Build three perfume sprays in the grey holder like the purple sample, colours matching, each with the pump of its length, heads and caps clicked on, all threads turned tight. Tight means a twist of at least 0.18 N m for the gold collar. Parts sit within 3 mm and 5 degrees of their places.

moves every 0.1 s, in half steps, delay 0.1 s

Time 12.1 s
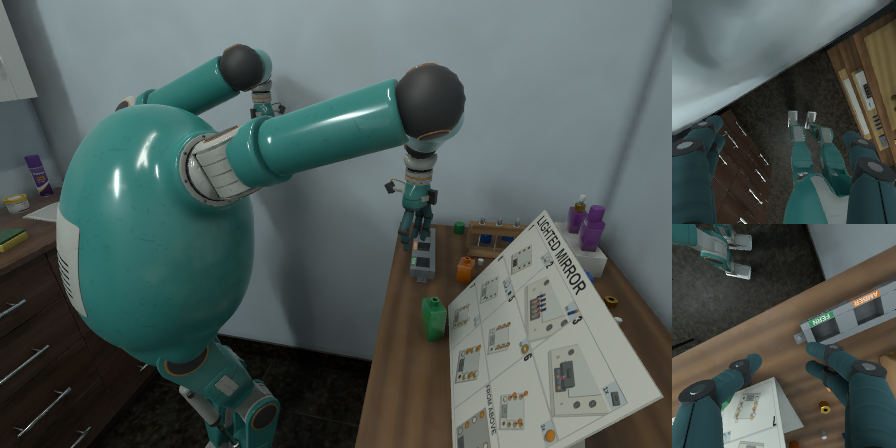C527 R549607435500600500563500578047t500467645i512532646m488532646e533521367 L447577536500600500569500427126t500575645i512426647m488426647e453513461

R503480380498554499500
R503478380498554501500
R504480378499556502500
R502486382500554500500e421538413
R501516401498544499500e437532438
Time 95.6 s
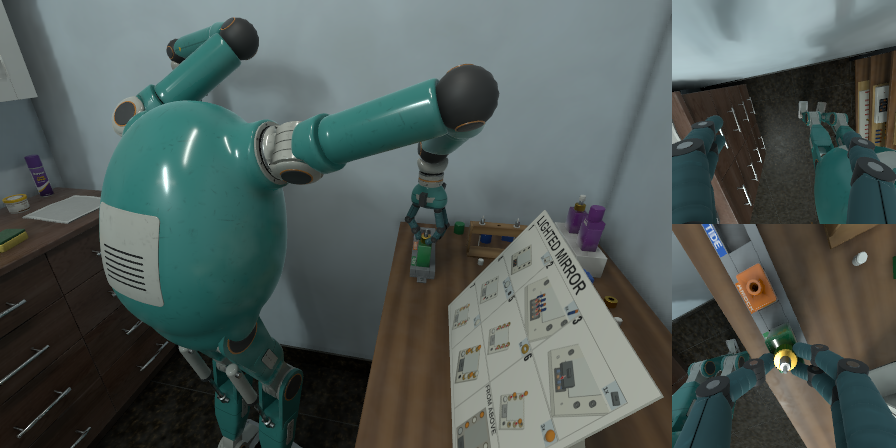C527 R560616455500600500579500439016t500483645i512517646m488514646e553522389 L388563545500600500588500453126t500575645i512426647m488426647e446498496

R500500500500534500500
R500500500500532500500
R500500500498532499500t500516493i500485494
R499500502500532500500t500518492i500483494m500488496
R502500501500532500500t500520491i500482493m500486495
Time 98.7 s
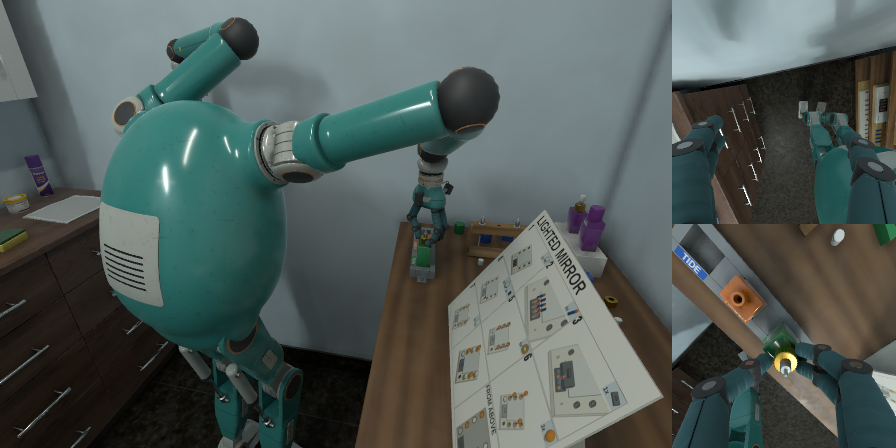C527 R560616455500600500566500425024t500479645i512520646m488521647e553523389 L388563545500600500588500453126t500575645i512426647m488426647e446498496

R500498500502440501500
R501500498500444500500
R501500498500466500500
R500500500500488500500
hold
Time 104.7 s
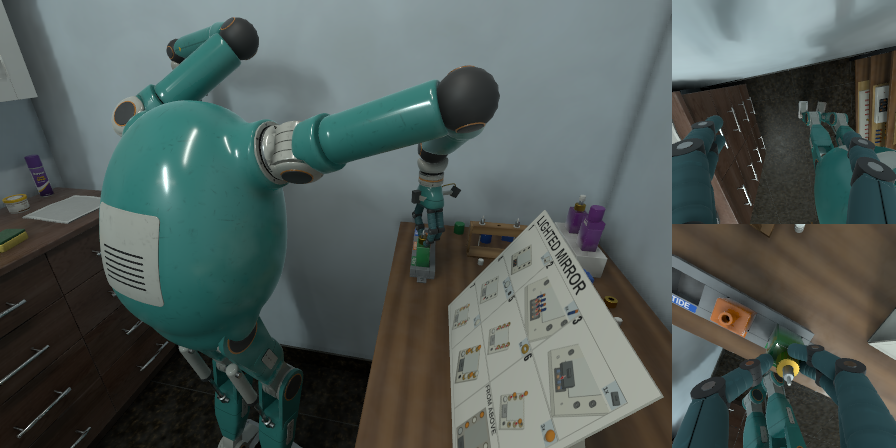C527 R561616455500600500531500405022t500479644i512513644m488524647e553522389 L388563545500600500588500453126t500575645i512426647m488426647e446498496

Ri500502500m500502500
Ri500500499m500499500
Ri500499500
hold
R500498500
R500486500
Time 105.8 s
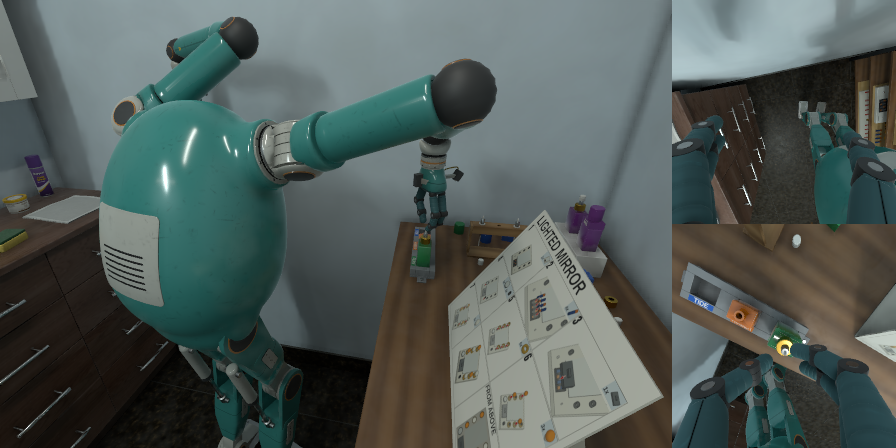C527 R562603455501600500531500405026t500478644i512516645m488525647e550520386 L388563545500600500588500453126t500575645i512426647m488426647e445497496

R569472476t500491501i500512501
R566506479i500506500
R544528485i500503500
R519532493
R504520499
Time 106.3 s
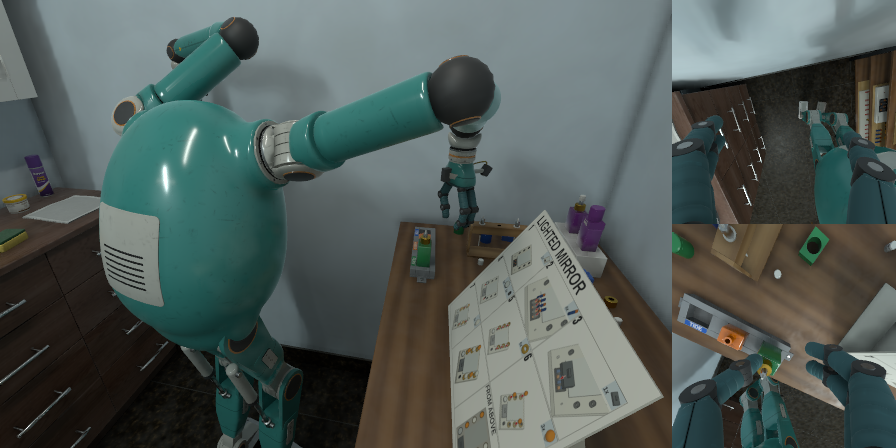C527 R576601450500600500531500405047t500468645i512531646m488532647e548519384 L388563545500600500588500453126t500575645i512426647m488426647e446498496

Ri500501500
hold
hold
B500498500
B499494502
B499487504
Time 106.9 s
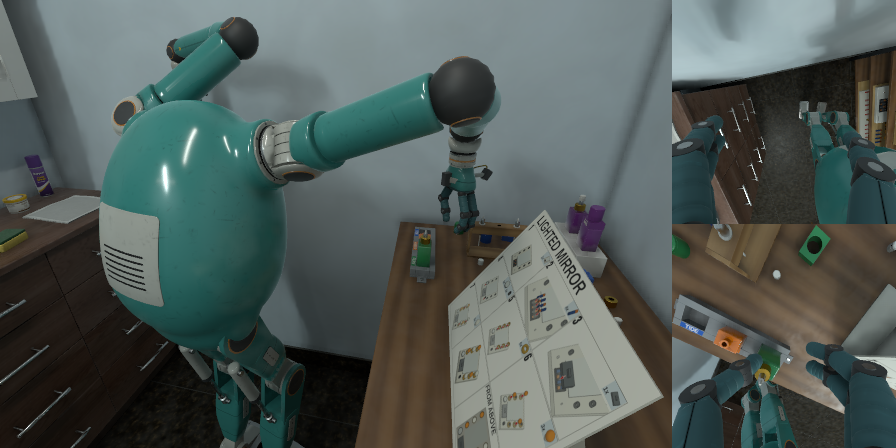C527 R576603450500600500531500405047t500467645i512532646m488532647e549519384 L388563545500600500588500453126t500575645i512426647m488426647e446498496

B498480506
B498474507
B497470508
B497467509
B497466510
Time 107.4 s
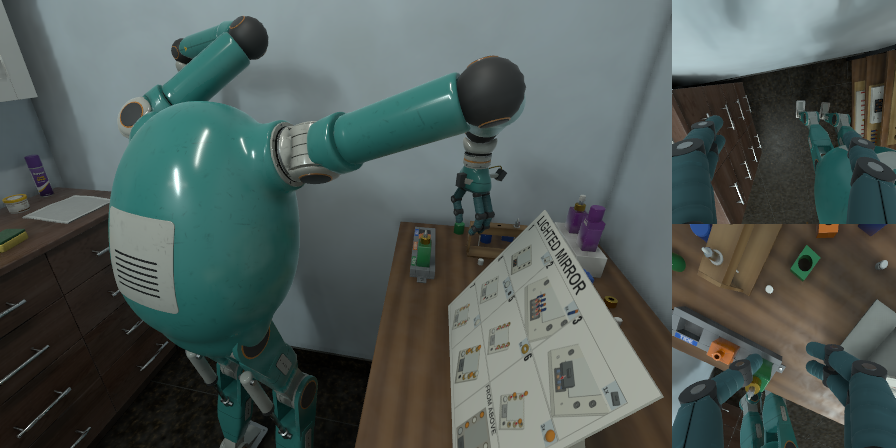C527 R585603447500600500533500406047t500467645i512532646m488532647e560519381 L395563538500600500589500455126t500575645i512426647m488426647e454498490

B498466510
B498468509
B498471508
B498476507
B498482506
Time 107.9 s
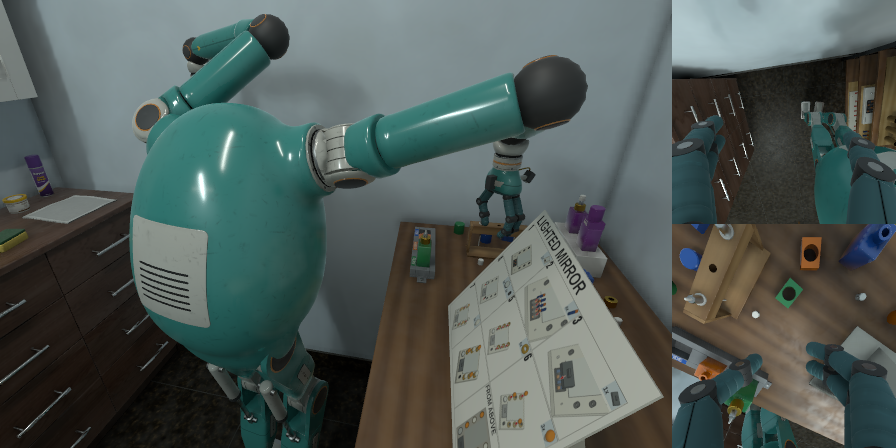C527 R600603443500600500536500407047t500467645i512532646m488532647e577519376 L407563527500600500591500458126t500575645i512426647m488426647e467498482

B498489503
hold
hold
hold
hold
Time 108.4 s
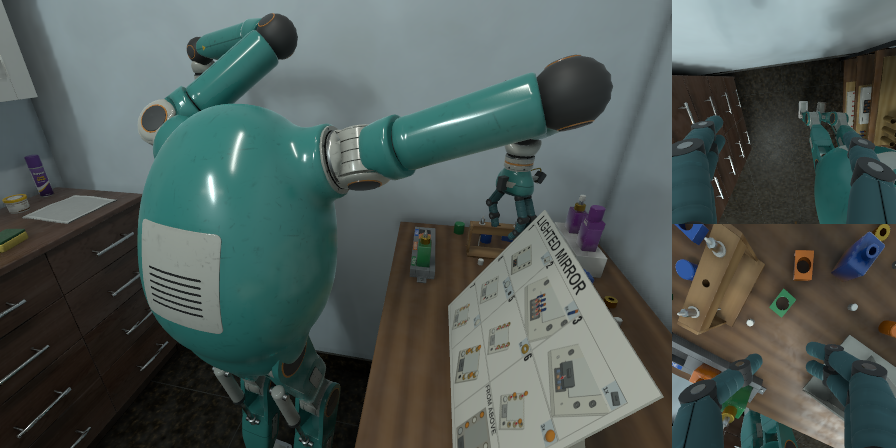C527 R604603441500600500537500407047t500467645i512532646m488532647e582519374 L411563523500600500591500459126t500575645i512426647m488426647e471498479

hold
hold
hold
hold
R514500494500506500500
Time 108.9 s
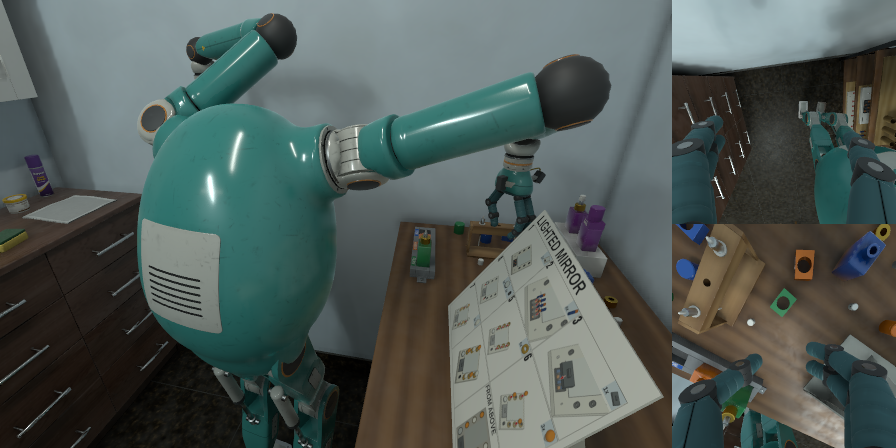C527 R604603441500600500537500407047t500467645i512532646m488532647e582519375 L411563524500600500591500459126t500575645i512426647m488426647e471498479

R534502485500514500500
R558504473500524500500
R578504466500532500500
R593504460500538500500
R601506454500540500500
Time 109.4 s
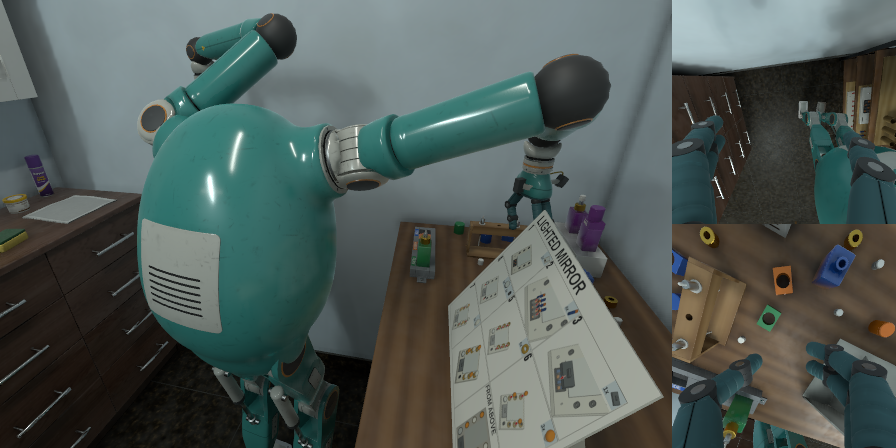C527 R616604436500600500522500402047t500467645i512532646m488532647e582519374 L410563524500600500591500459126t500575645i512426647m488426647e471498479

R605506453500542500500
R602510454499542498500
R583530463499534498500
R560550473501524498500
R531552486501514498500
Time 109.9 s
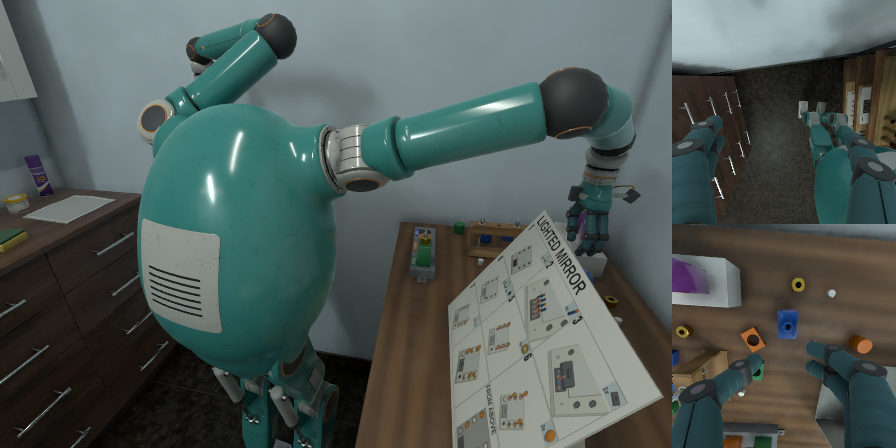C527 R641607424499600500485500401047t500467645i512532646m488532647e586524380 L411563524500600500591500459126t500575645i512426647m488426647e471498479

R510542495
R500524500
R500508500
hold
hold
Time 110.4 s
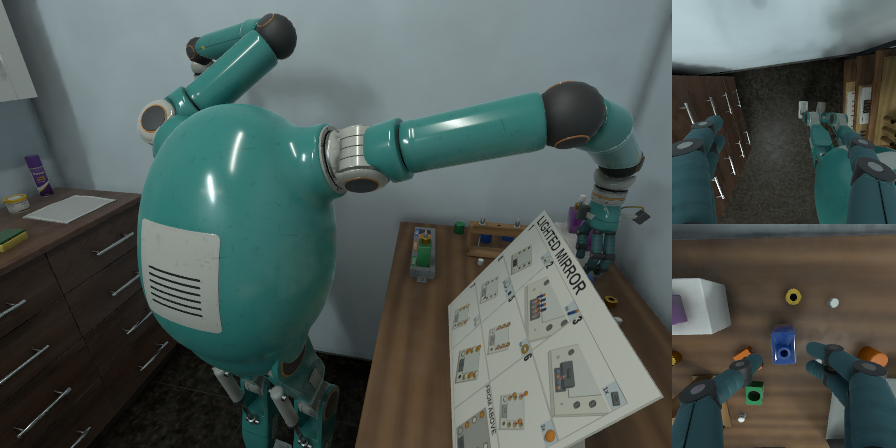C527 R645616422500600500479500402047t500467645i512532646m488532647e589528383 L411563524500600500591500459126t500575645i512426647m488426647e471498479

R500500500
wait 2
R498514501
R497528503
R497542503
R500548500
R501542498
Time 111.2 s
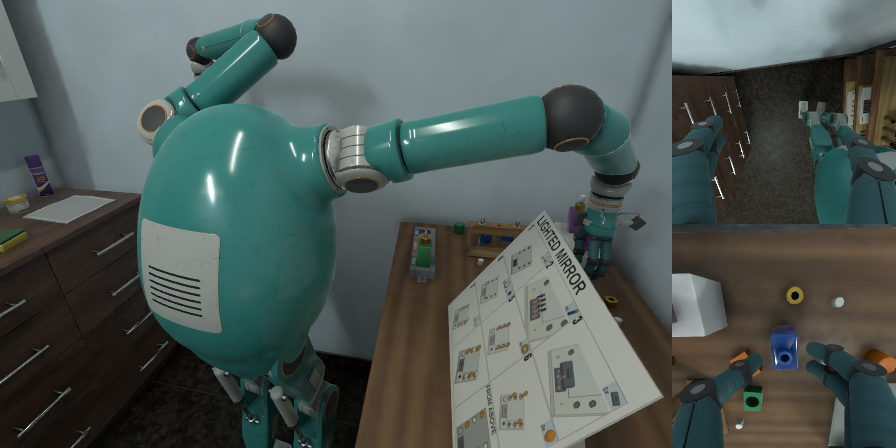C527 R645621423500600500479500402047t500467645i512532646m488532647e589530384 L410563524500600500591500459126t500575645i512426647m488426647e471498479

R500528500
R500514500
hold
hold
Rt500504500i500496500m500495499
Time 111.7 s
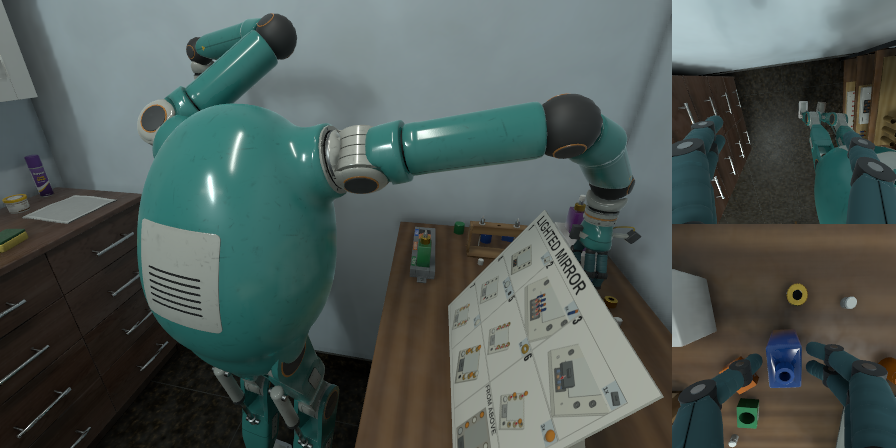C527 R645628423500600500479500402047t500467645i512532646m488532647e591533386 L411563524500600500591500459126t500575645i512426647m488426647e471498479

Rt500511500i500489500m500489499
Rt500504499i500497499m500496499
Rt500502500i500498500m500498500
Rt500504500i500495500m500496500
Rt500506499i500495499
Rt500502500i500498500m500498500
